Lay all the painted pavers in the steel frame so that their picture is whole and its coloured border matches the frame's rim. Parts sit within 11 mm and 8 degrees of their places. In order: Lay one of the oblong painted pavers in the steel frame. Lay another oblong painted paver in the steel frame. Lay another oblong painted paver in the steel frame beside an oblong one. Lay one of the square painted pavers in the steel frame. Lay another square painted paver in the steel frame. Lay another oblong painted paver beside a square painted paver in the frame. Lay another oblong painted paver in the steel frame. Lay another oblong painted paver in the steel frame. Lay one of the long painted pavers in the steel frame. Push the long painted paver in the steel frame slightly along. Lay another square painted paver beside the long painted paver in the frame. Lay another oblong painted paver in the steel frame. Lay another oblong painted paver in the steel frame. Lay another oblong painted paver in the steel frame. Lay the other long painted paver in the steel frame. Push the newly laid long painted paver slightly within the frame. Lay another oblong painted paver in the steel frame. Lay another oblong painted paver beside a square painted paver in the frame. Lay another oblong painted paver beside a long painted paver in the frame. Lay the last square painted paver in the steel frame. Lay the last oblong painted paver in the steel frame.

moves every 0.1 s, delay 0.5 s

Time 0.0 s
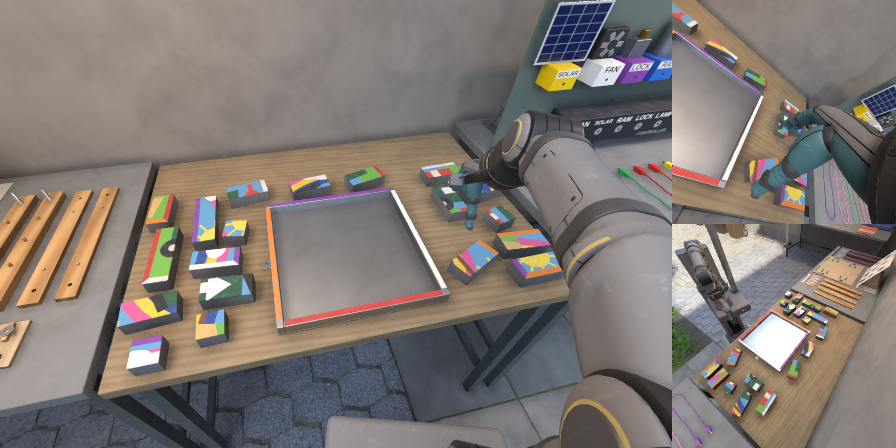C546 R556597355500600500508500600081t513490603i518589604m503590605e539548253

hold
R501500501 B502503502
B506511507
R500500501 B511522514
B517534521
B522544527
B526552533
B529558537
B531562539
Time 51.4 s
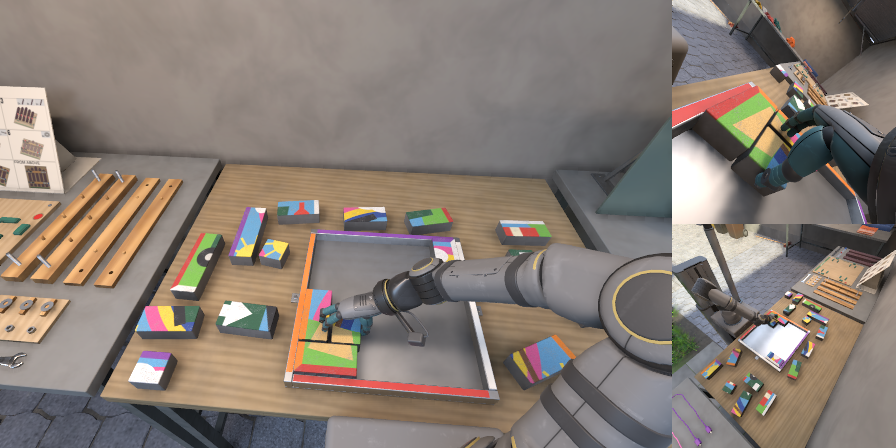C546 R503655326478598502403478507068t513498604i518578606m503578605e568559280

Rt500505500
hold
hold
hold
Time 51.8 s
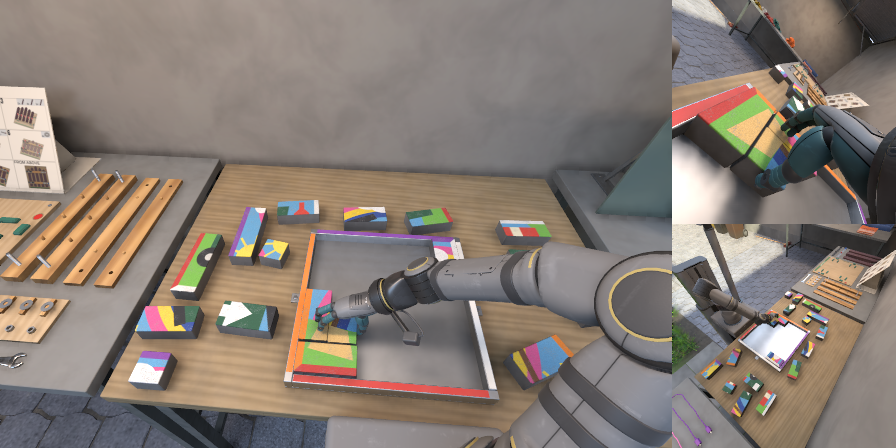C546 R501654327478598501403478507068t513498604i518578606m503578605e567559281

R500494501t500502501i500503500m500502500
R498488501t500501501
R492482500500502500500
R482480498500504499500
R463485496500507499500t500499500
R445491495500511498500t500498500
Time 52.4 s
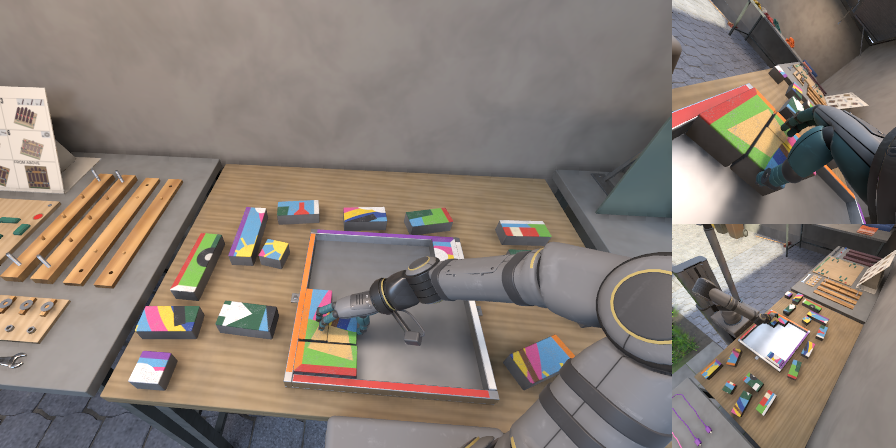C546 R501654327478598501403478507066t513500604i518578606m503578605e567559280

R431497493500514498500
R425499493500517498500
R426499492500519498500
R430499492499520498500
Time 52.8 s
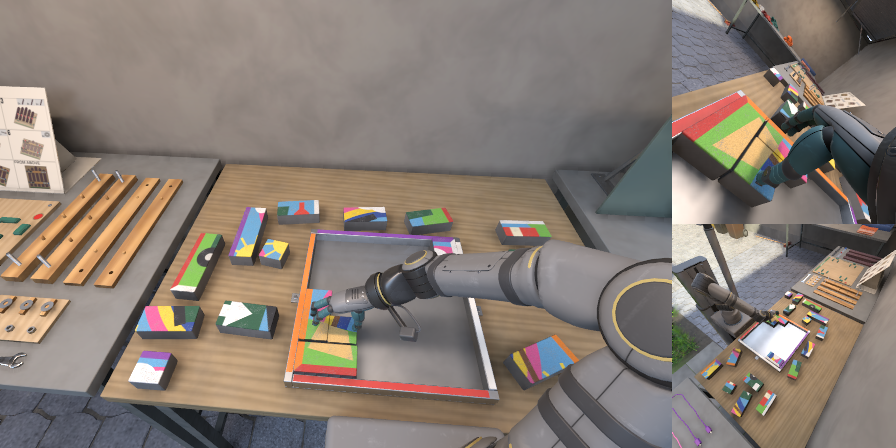C546 R498648327479598502403478510067t513501605i518581606m503580605e564556277

R434500491499521498500e475518541
R436500491499522498500e467520540
R437500491499524498500e457521537
R437499491498526497500e445520528
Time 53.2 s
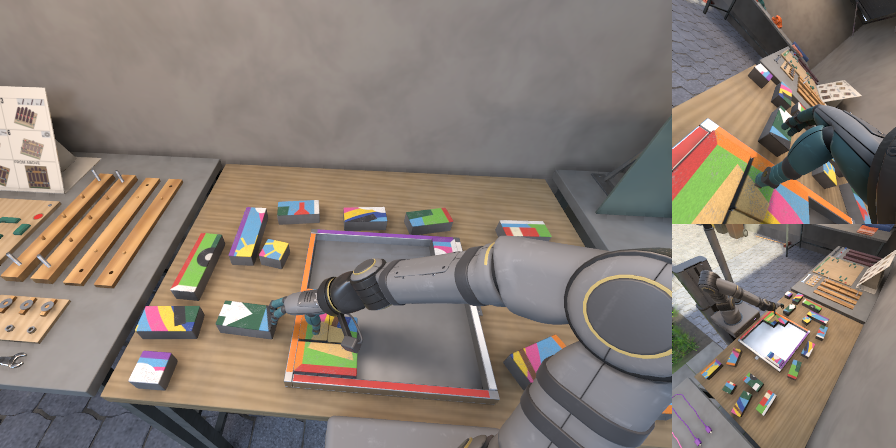C546 R476647325482598505405481525070t513499605i518581606m503580605e558555280

R438499489498529497500e436520520
R440500487497532497500e430523512
R443500485497536497500e426526504
R447500484496539497500e424530496
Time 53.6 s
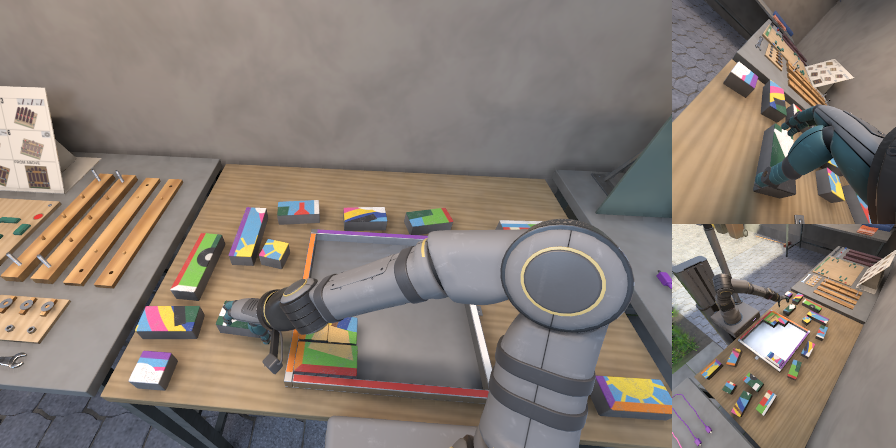C546 R454647322486599508413484547070t513499605i518581606m503580605e549560292

R452500483496540497500e426533488
R457500483495541497500
R465501484495539498500
R472501485496537499500
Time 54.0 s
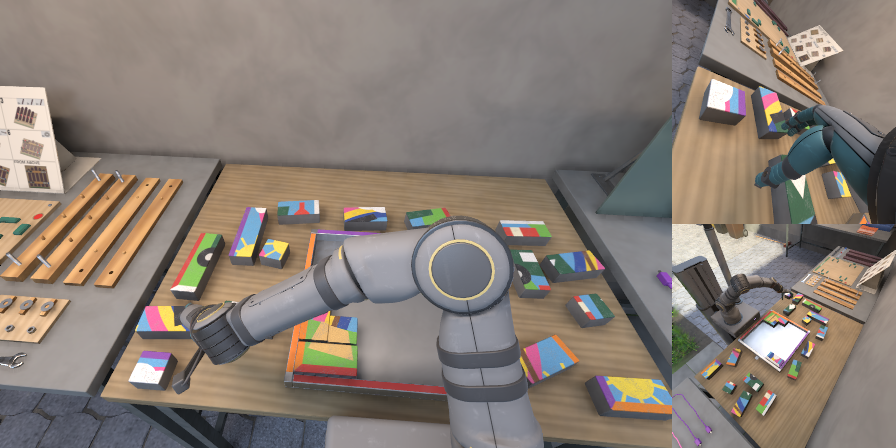C546 R434647319492599508433489573070t513499605i518581606m503580605e530566300

R481504488497530499500
R487507491498523500500
R493510496498513500500
R497511499
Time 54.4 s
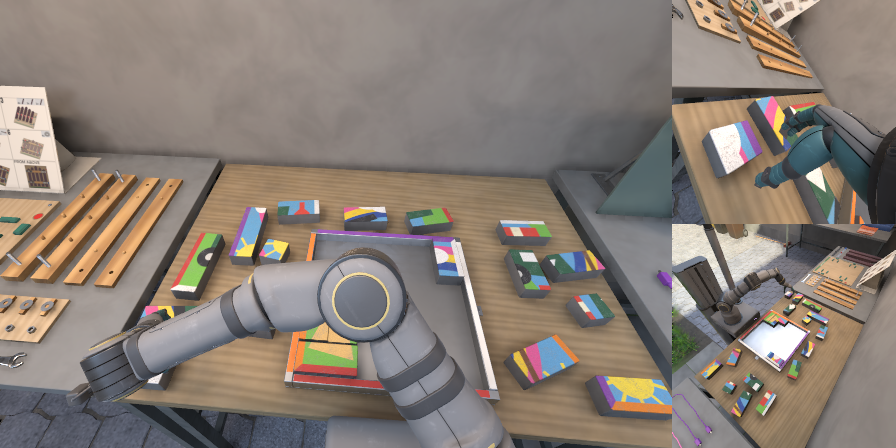C546 R418647314498600504472495596070t513499605i518581606m503580605e506576298

R500508500500502500500
R501505501
hold
hold
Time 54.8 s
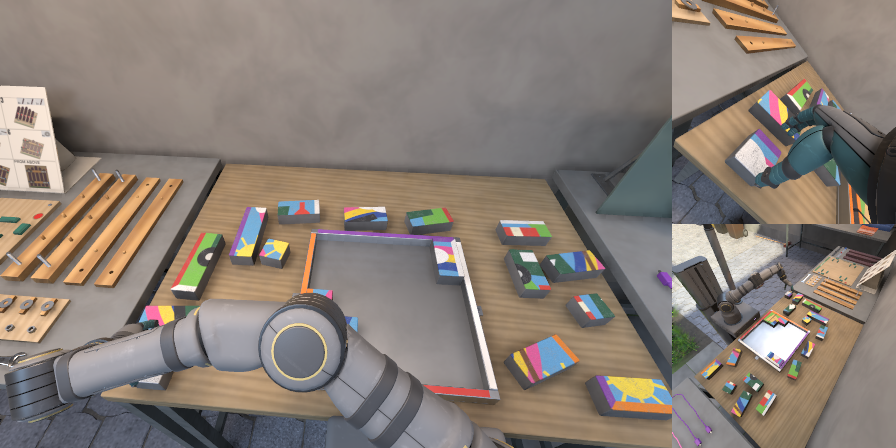C546 R411648310500600500505500600070t513499605i518581606m503580605e491587290

hold
hold
hold
R501503501
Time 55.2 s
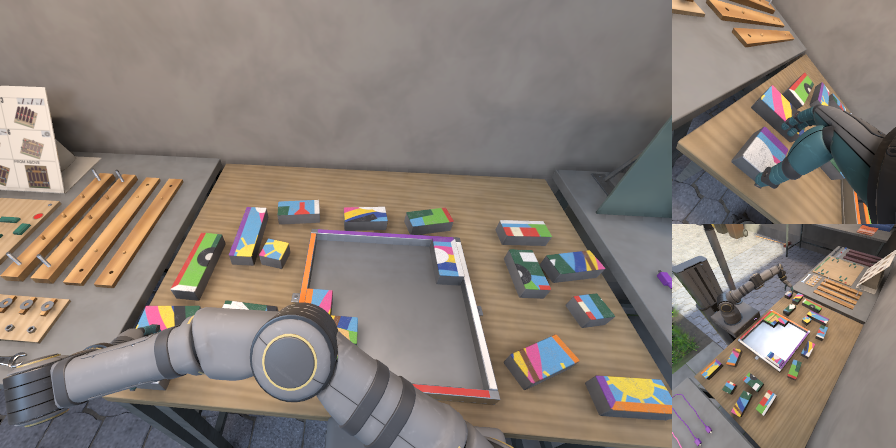C546 R411651310501600500509500600070t513499605i518581606m503580605e488590288

R502508501500500501500
R502515501
R502520501i500499500m500497500
R502520501t500502500i500496500m500495500
R501517501
Ri500497500m500495500
Rt500502500i500497500m500495500
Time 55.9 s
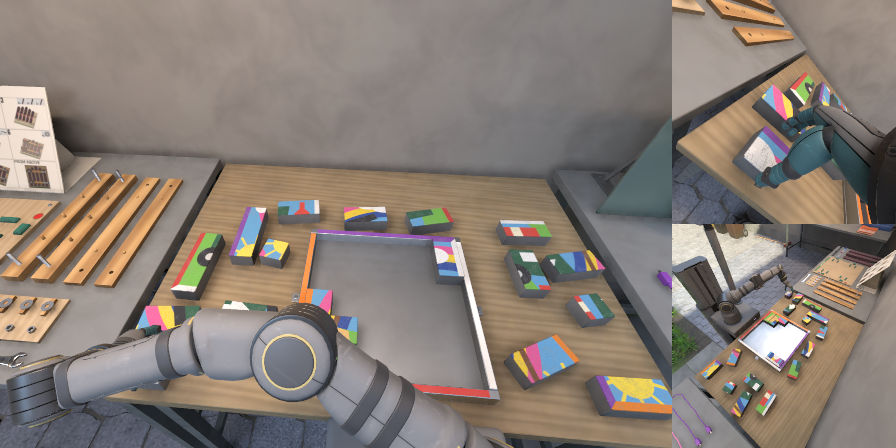C546 R411653310500600500509500600070t513499605i518581606m503580605e488590288

Ri500497500m500495500
R501500500i500497500m501500500
Rt500501500i500497500m500501500
Ri500497500
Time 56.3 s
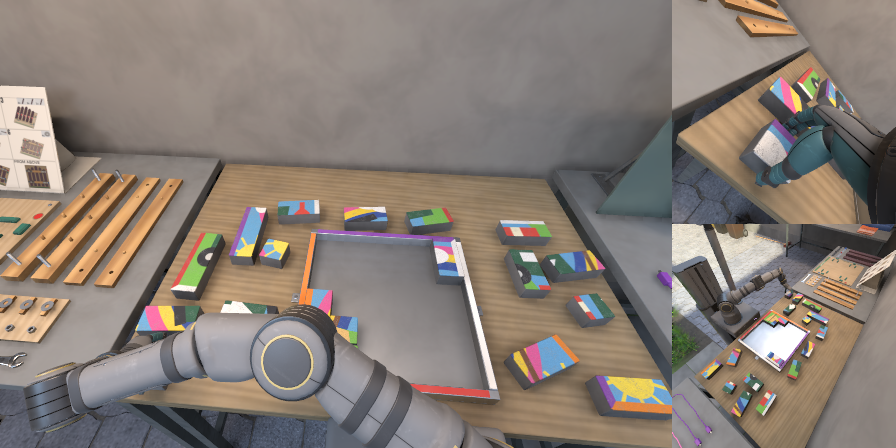C546 R411659310500600500509500600064t513500605i518577606m503576605e488593289

Rt500501499i500496500
Ri500501500
Rt500502500
Rt500505500
hold
Rt500502500i500499500m500499500
Rt500511500i500493500m500495499
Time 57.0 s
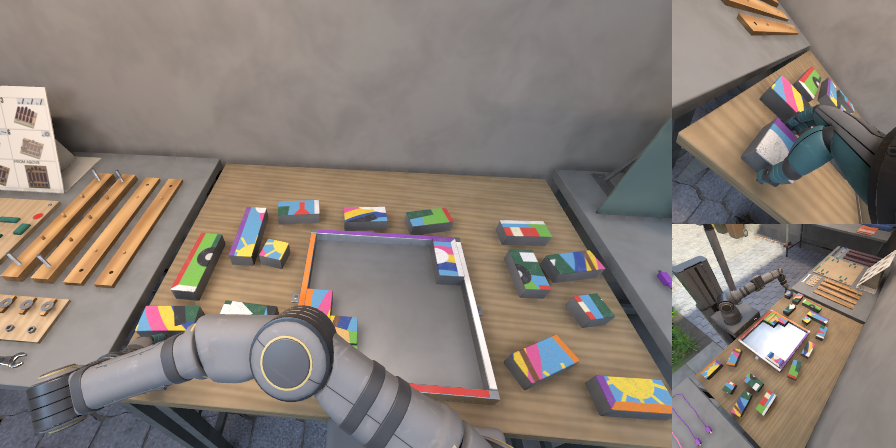C546 R411660310500600500509500600058t513503605i518573606m503574605e487593289

Rt501520498i499487499m500492499
Rt501523497i499485499m500491499
R501498501t501524497i499484499m500490499
R502493501
R505486502m501490499
R514476505t501524496
R525468509
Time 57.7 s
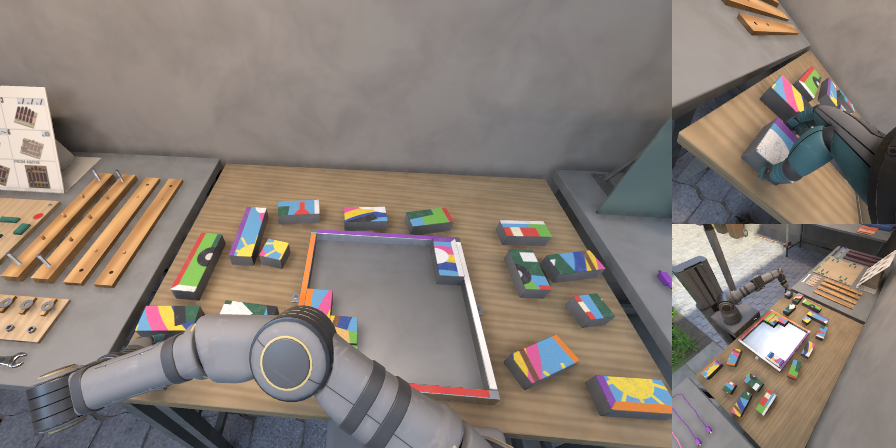C546 R411660310500600500509500600054t513507605i518573606m503573605e487593289

R540463514
R553464519
R565473523
R572483526e563460516
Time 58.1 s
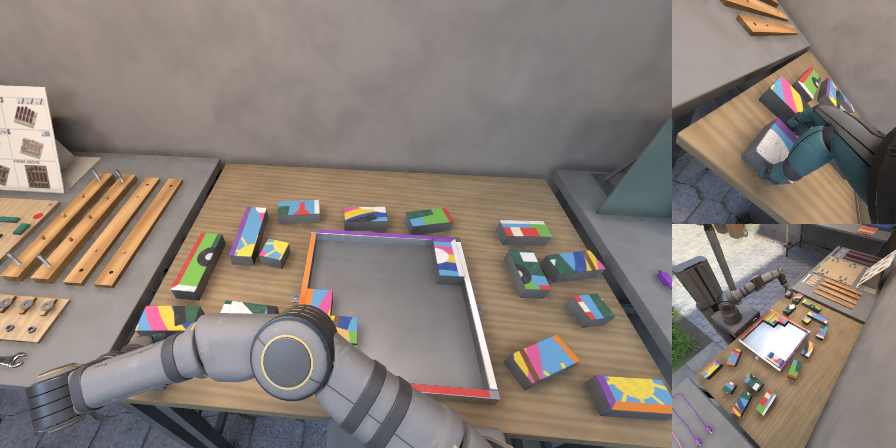C546 R411659310500600500509500600053t513507605i517572606m503572605e488592289

R576492528
R578496530
R578498531
R578499531
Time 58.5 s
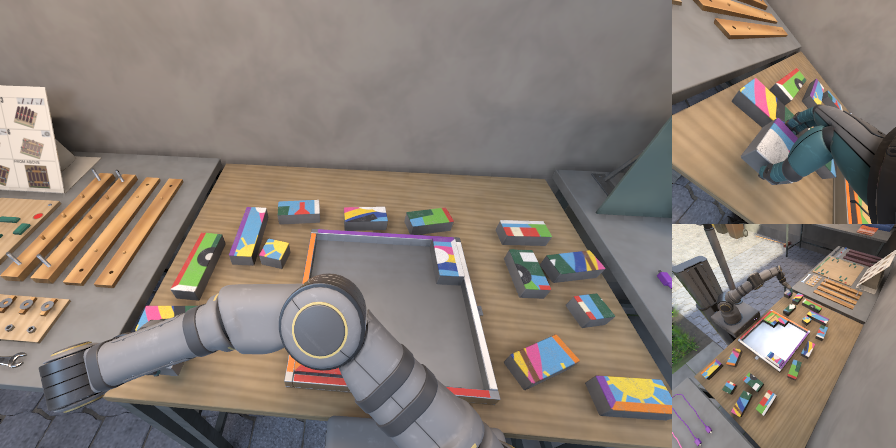C546 R422648314499600500509500600053t513507605i517572606m504573605e498581295

R577499532
R577499533e553477475
R576499534
R575499535
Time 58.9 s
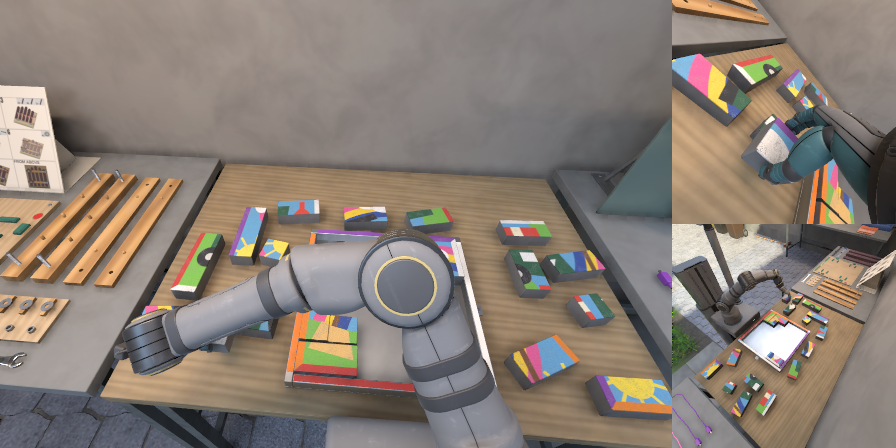C546 R445644322499600500509500600053t513507605i517572606m504573606e519568298

R575499537
R574499539
R574499540
R574498541
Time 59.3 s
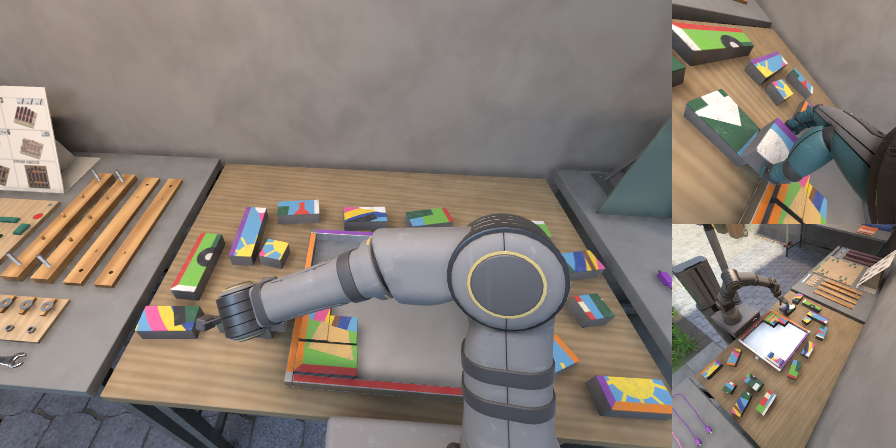C546 R467644331499600500509500600053t513507605i517572606m504573606e538559292

R573498542
R572498543e537514499
R571499544
R571499544
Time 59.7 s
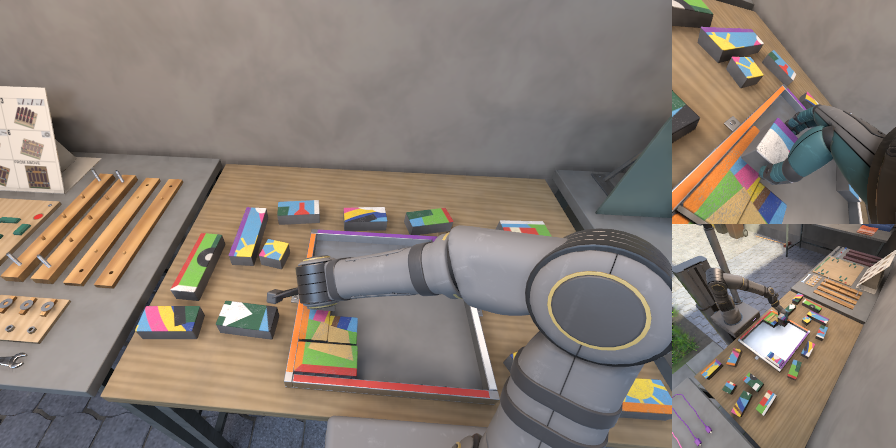C546 R495645344499600500508500600053t513507605i517572606m504573606e551555282

R569499543
R565499541t500524496i500485498m500490498
R554499534
R540500526
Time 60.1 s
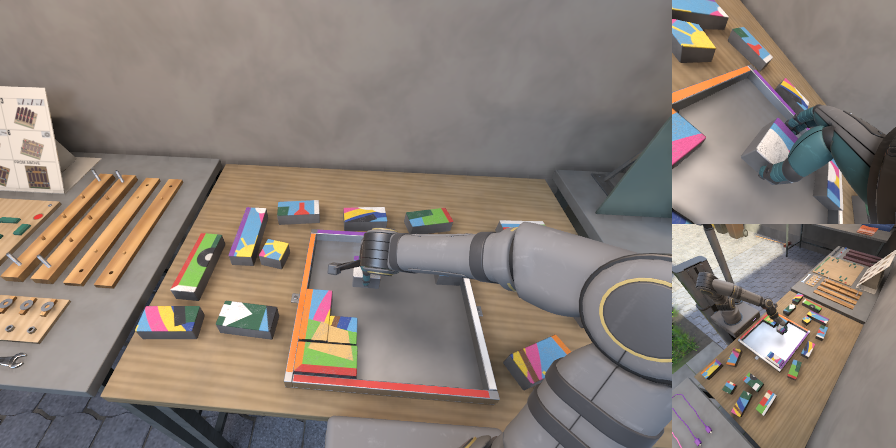C546 R519644357499600500508500600053t513507605i517572606m504573606e562557279

R523503515
R511505507
hold
hold
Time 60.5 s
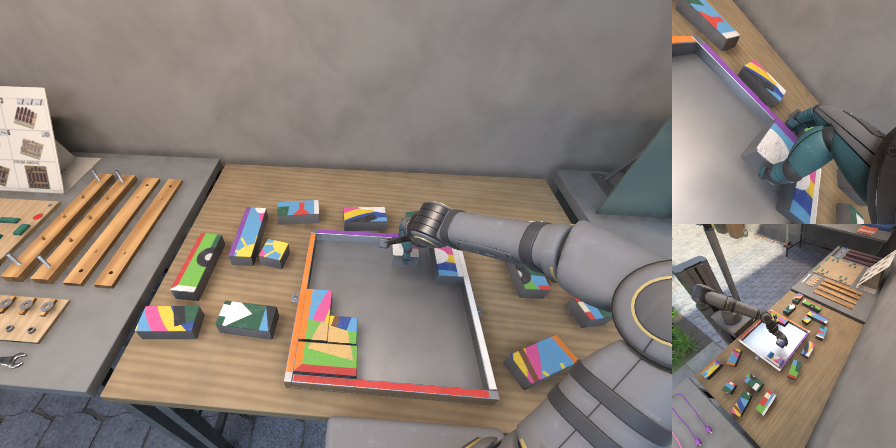C546 R541644371499600500509500600053t513507605i518572606m504573605e574564282

R500500500
R500499500
hold
hold
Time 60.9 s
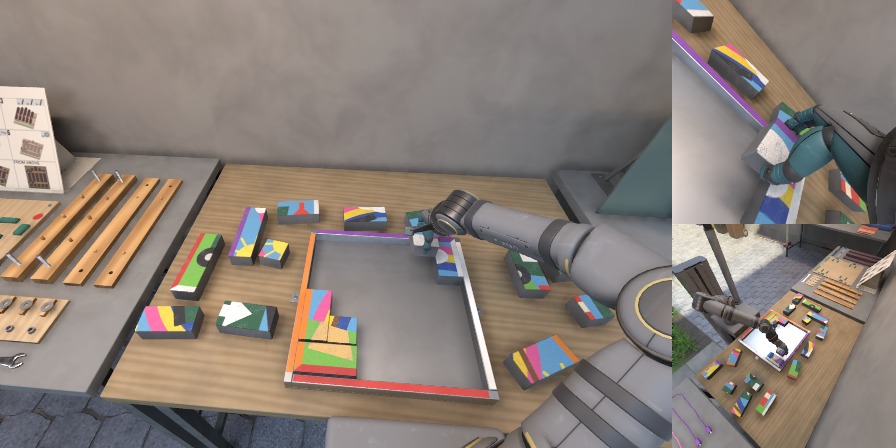C546 R552645378499600500509500600053t513507604i518572605m503572605e579569284

hold
R499502499
R498506499500501500500
R498511499
R499514499
R500517499
R502518499
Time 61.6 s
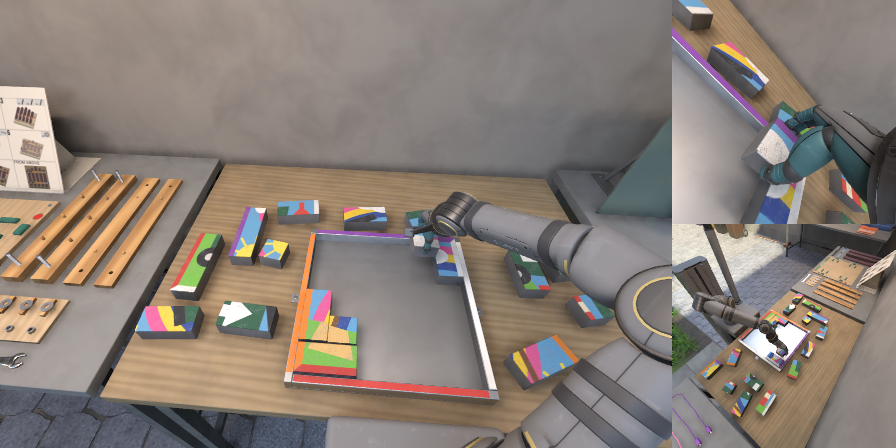C546 R552646378500600500509500600053t513507604i518572605m503572605e579569284

R503519500
R503519500
R502516500
R501511500t501519498i500489499m500493499
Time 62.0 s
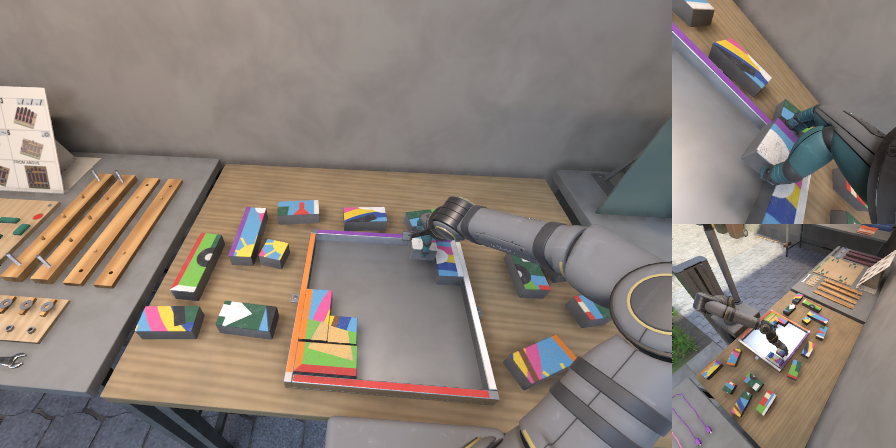C546 R552649378500600500510500600053t513507604i518572605m503572605e578570285

R500505500501500500500t500506500i500496500m500498500
Rt500499500i500501500m500501500
R501499499502500500500t500499500i500501500m500501500
R501497499504500500500t500499500i500502500m500502500
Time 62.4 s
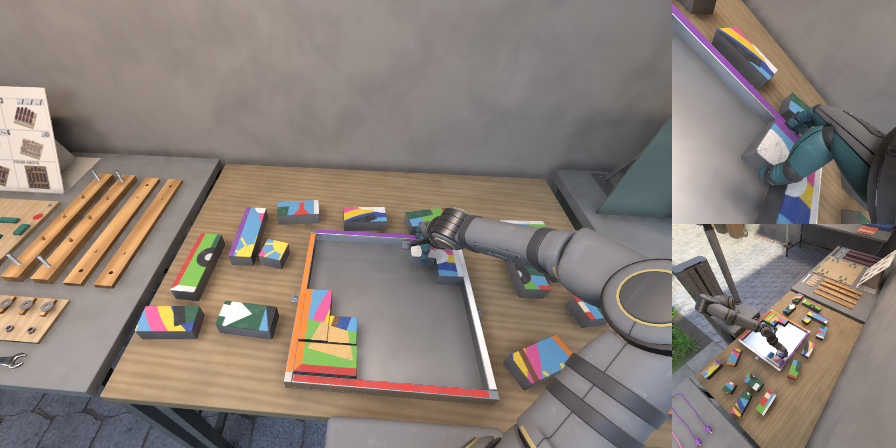C546 R552656378500600500510500600053t513506604i518572605m503572605e579572287

R501494499509500499500t500498500i500502500m500502500
R500490499513500499500t500494500i500505500m500506500e503494489
R500489500515500499500t500495500m500504500
R500490502514500499500t500497500
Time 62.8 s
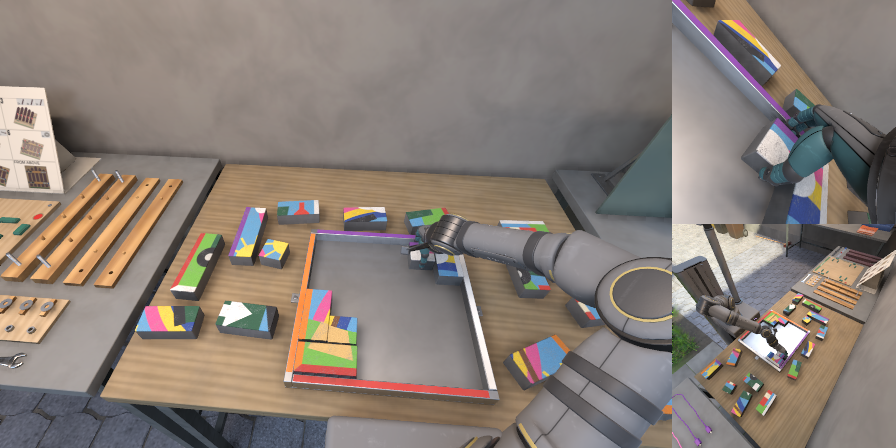C546 R552659378500600501510499600055t512506604i518572605m503573605e579572288

R500493508510500499500
R501496513t500501500
R501498516
R502500515
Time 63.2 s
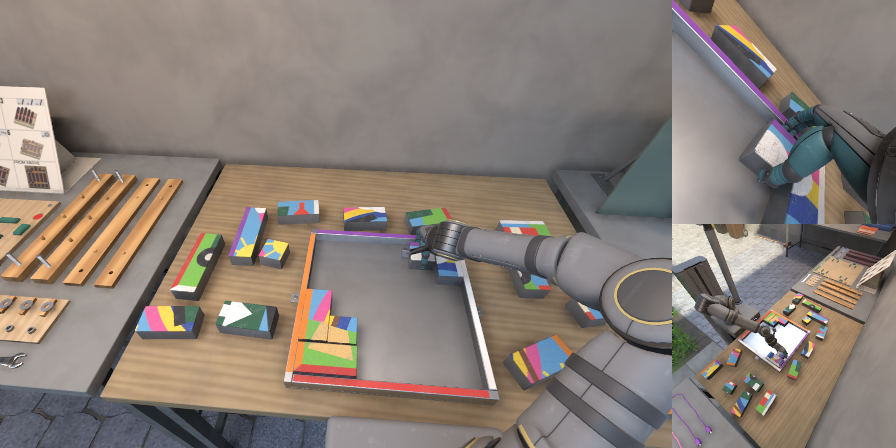C546 R553657378501600509510491599062t512502604i518576605m503576605e578571287

R501500511
Rt500503500
R500498501
R500497499
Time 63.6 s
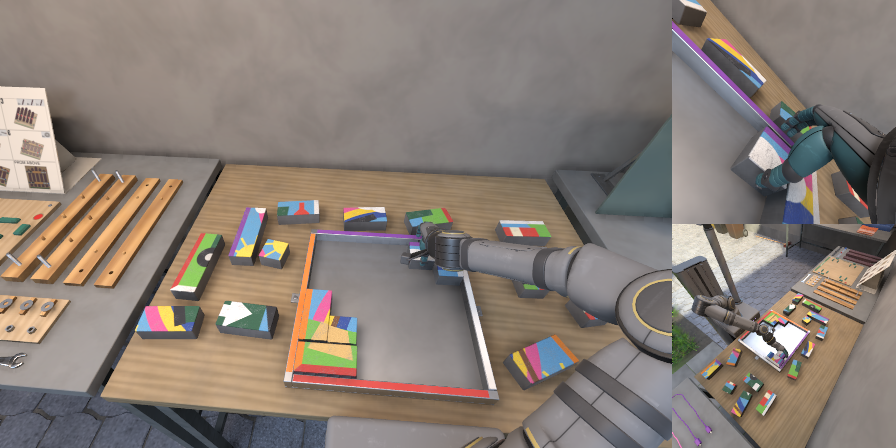C546 R553654380502598522509478597068t512498604i518579605m503579605e581572285

R500497498t501503501
R500498499
Rt501503501
hold
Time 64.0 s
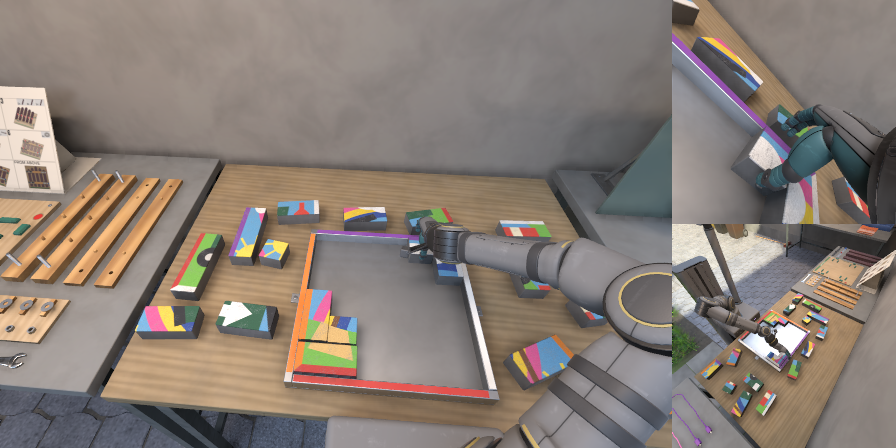C546 R553655384502598522509478597068t512499604i518579605m503579605e581573287

Rt500502500
hold
hold
hold
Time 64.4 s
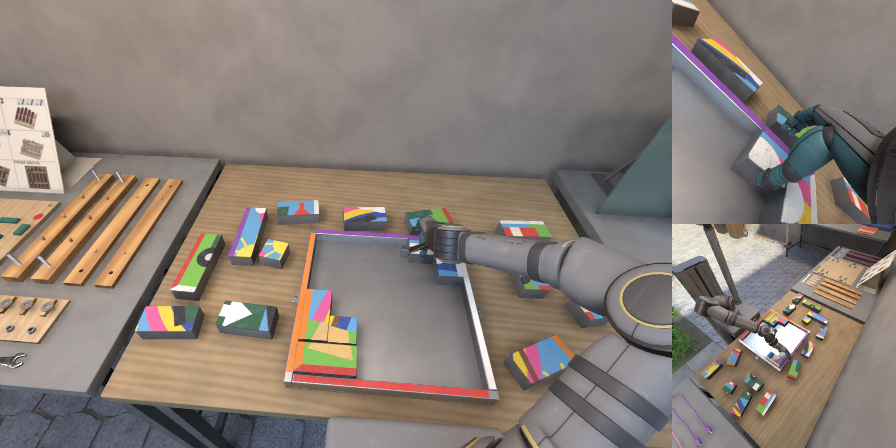C546 R553654383502598522509478597066t513500605i518579605m503579605e580573287

hold
R500500501
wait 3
R500500500e495496501
Re484487502
Re473480504
Re467478504
Re466480504
Rt500499500i500502500m500502500e469483504
R500495501
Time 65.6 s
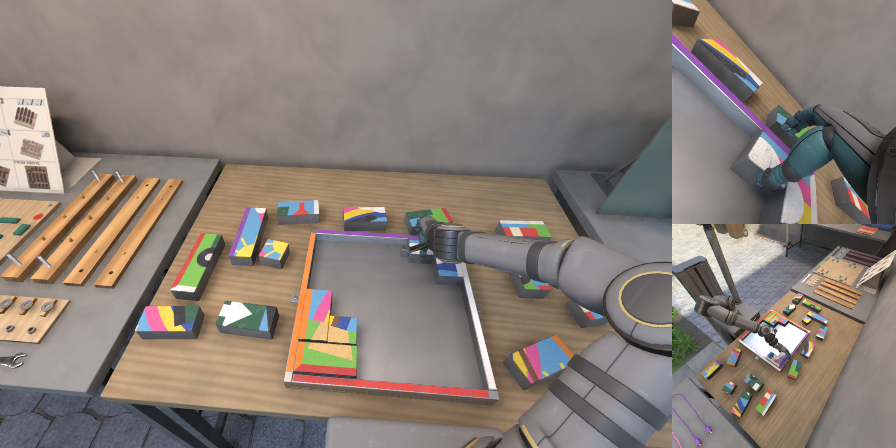C546 R553654384502598522509478597066t513500605i518579605m503579605e580573287

R500490501t500499500e479487498
R502484503499500500500t500499500e479488496
R503482505498499500500e476488496
R505485510497497500500e474492502
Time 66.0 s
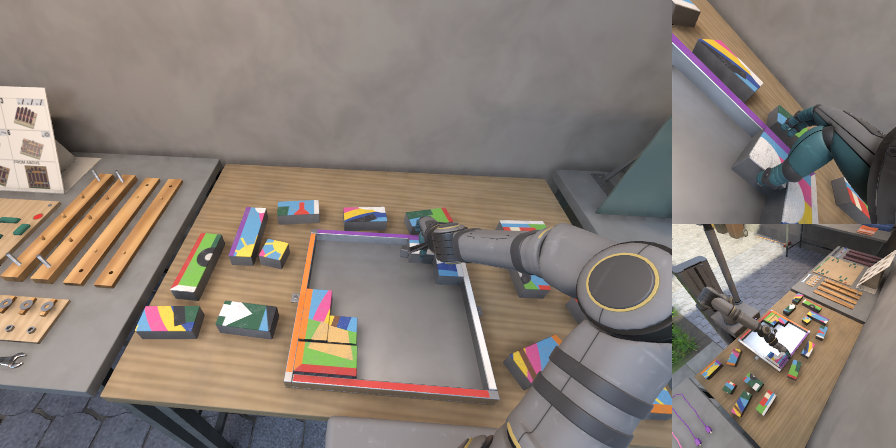C546 R553654384502598522509478597066t513500605i518579605m503579605e571566288

R507491515497496501500e468496510
R508496520496495501500e460501518
R509497522496494500500e459506522
R510497524495494500500e466511523
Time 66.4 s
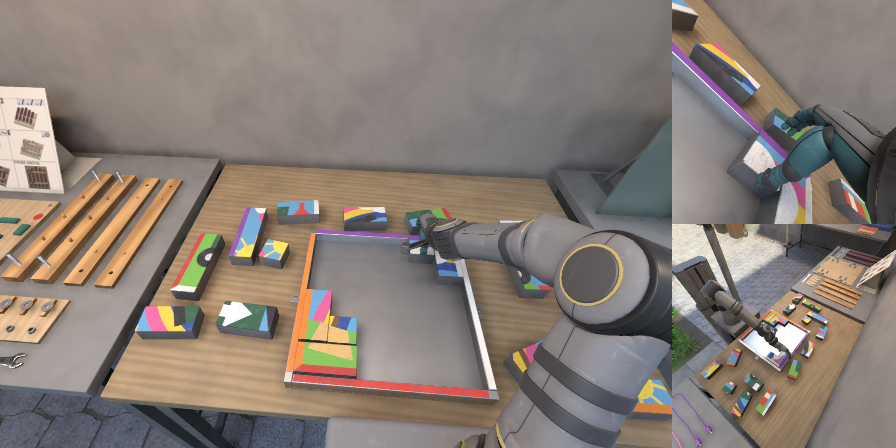C546 R553651384502598521509479597069t512499604i518581605m503581605e563562288

R511497524495494499500e477515523
R512499524494494499500e486519523
R512500524494494499500e493521524
R512500526494493499500e497525525
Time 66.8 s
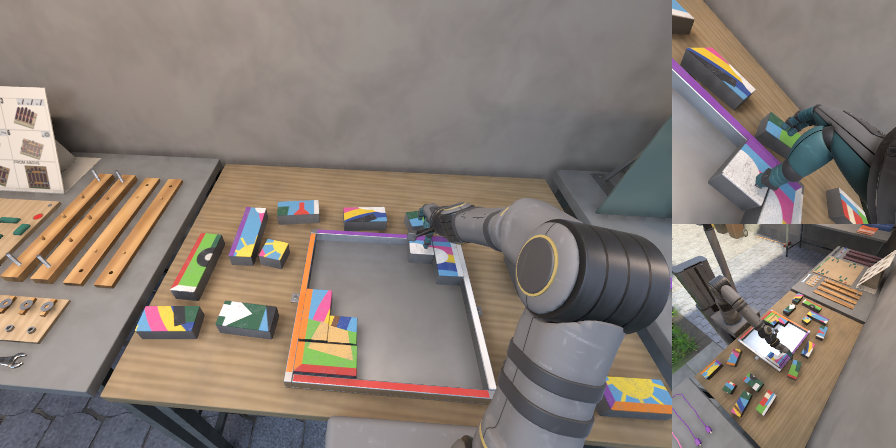C546 R555648388500598518506482598070t512498604i518581605m503581605e553560291

R511500527494493500500
R512500527494493499500
R511500526495493499500
R510503522496494499500
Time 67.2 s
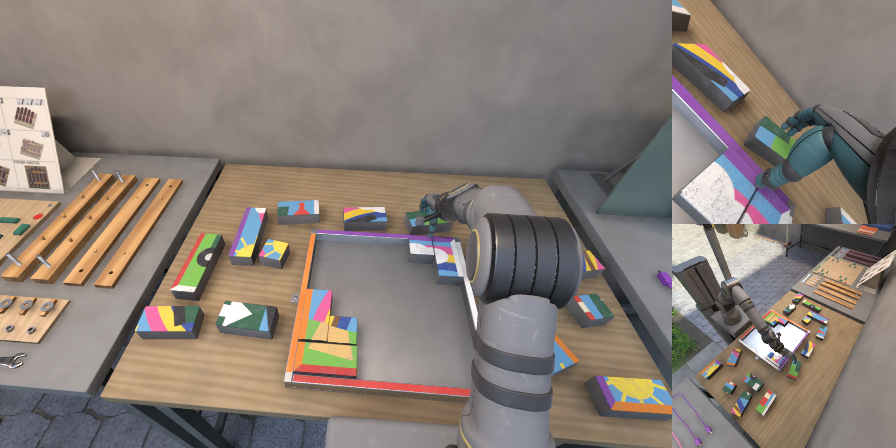C546 R558647396499599511498489599070t512498604i518581605m503581605e544564299

R507507516497496500500
R504511509498498500500
R502512504
hold
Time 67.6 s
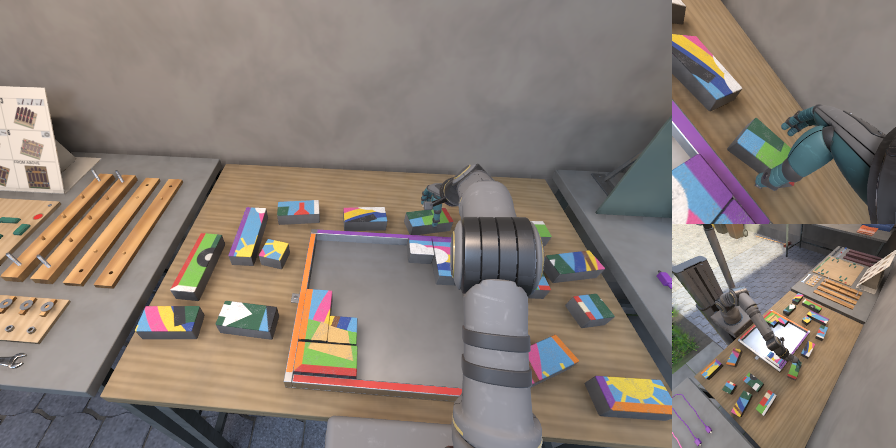C546 R562647405499600504489496599070t512498604i518581605m503581605e544573307

R501504500
hold
hold
hold
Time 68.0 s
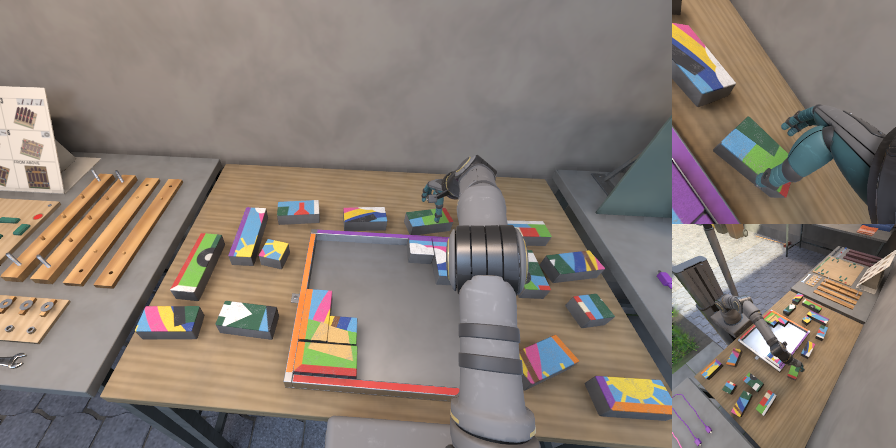C546 R564649410499600500485500599070t512498604i518581605m503581605e546582313

hold
hold
R500504500
R500509500
R501516500
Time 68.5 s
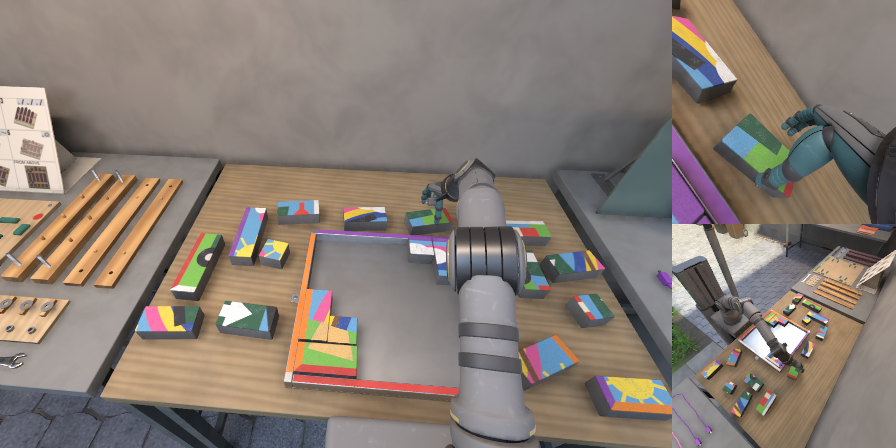C546 R564651410500600500485500599070t512498604i518581605m503581605e547584313

R501520500t500503500i500497500m500497500
R501520500m500499500
R500516500t501512501i499492501m500496500
R500510500t500504500i500496500m500496500
Rt500504500i500496500m500495500
Rt500497500i500497500m500495500
